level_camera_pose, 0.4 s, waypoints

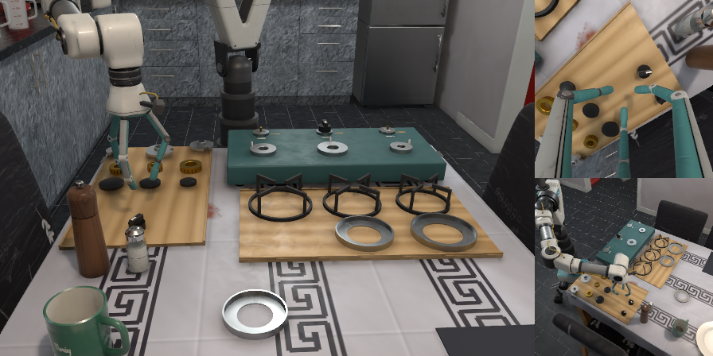R -267 458 938, 0 100 1, -90 1 -44, 46, tips 0 -29 200, 25 15 199, -25 15 199. Base. Camera 549, 0 44 90, 100 -1 0
R433614485500600501410501456046t500500500i500500500m500500500 B500500500

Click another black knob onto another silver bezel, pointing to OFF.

R412624467500600500414500449046
